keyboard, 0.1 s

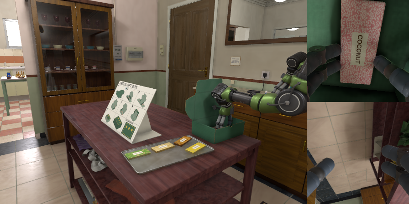R 780 231 1162, -34 92 20, -79 -16 -59, 60, tips 0 -39 145, 12 38 147, -12 38 146. L 412 405 1020, 0 100 0, 82 0 57, 40, tips 0 29 145, 12 -29 146, -12 -29 147. Base. Camera 431, 0 24 97, 100 -1 0

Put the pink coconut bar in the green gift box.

R> x1 L> x15
